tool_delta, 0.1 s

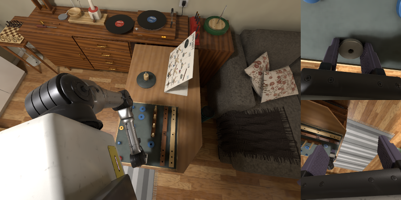R 455 394 -129, 0 100 0, 41 0 -91, 94. L -66 886 -46, 0 100 0, 99 0 -12, 42. Base. Head 66 68. Camera 907, 0 92 38, 100 0 0

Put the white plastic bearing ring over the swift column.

L501500498500500500490 B500500500 E499500
